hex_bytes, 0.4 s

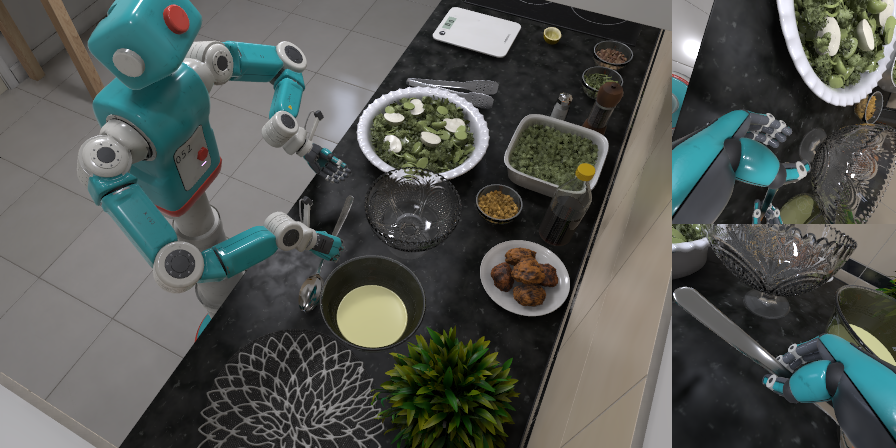R -47 980 645, 10 84 54, 92 13 -37, 0, tips 11 21 83, 14 29 78, 3 29 77, -8 29 75, -18 46 72. L -20 910 788, 84 10 -54, -12 -93 -36, 30, tips 10 -11 82, 14 -51 83, 3 -51 83, -8 -52 81, -19 -53 72. Camera 1936, -4 82 58, 100 4 0

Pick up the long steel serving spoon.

80E7F07C78008D7827FFF7FD8037F48008008008008008008008008008008008005A27F58097F080C81C845800800800800800800800800800800800800800800800
